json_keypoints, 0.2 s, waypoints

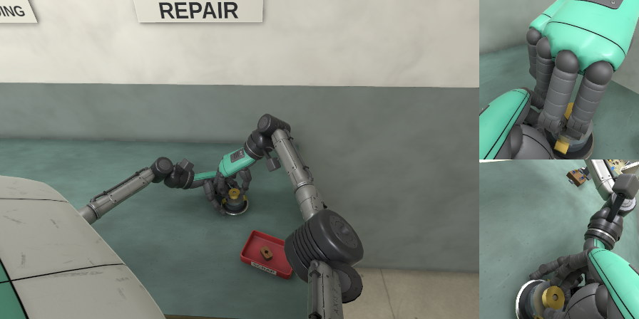R 612 -92 62, 0 0 -100, -18 98 0, 26, tips 15 25 124, 24 67 125, 7 66 125, -10 40 66, -22 39 59. L 614 -80 13, -37 -60 -71, -85 53 0, 46, tips 16 -9 125, 15 -94 126, 6 -45 63, -10 -43 56, -22 -41 51. Base. Camera 41 -168 687, 75 8 -66, 8 -100 -2
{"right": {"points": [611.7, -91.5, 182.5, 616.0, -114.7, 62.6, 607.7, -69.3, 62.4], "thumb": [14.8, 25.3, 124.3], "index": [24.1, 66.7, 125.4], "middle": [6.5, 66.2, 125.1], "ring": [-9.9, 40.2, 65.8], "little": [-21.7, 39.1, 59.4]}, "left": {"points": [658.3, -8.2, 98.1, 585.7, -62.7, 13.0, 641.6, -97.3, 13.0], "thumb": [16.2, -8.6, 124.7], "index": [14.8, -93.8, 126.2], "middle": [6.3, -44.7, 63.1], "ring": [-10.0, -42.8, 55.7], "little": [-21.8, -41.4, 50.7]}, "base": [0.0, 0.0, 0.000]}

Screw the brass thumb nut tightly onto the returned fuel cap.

{"right": {"points": [612.4, -92.7, 181.9, 613.3, -114.8, 62.0, 611.5, -71.4, 61.8], "thumb": [15.4, 29.8, 123.2], "index": [23.6, 64.9, 124.9], "middle": [6.5, 62.5, 125.0], "ring": [-9.9, 40.2, 65.9], "little": [-21.5, 39.4, 59.3]}, "left": {"points": [658.4, -8.7, 97.9, 592.1, -66.8, 12.6, 635.4, -93.7, 12.4], "thumb": [17.3, -33.7, 121.7], "index": [16.1, -67.8, 126.3], "middle": [6.3, -44.3, 63.7], "ring": [-10.1, -43.1, 55.5], "little": [-21.4, -41.4, 50.6]}}
